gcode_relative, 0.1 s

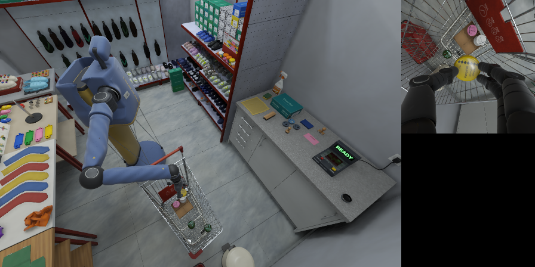R 607 -715 853, 11 -10 -99, 9 99 -8, 41, tips 0 -33 177, 15 30 178, -15 31 178. Base. Camera 727 -1131 2178, 3 60 -80, 100 -2 2

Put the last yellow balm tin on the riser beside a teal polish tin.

G91 G1 X1.9 Y13.3 Z23.1 A0.4 B0.3 C0.9 S25.8
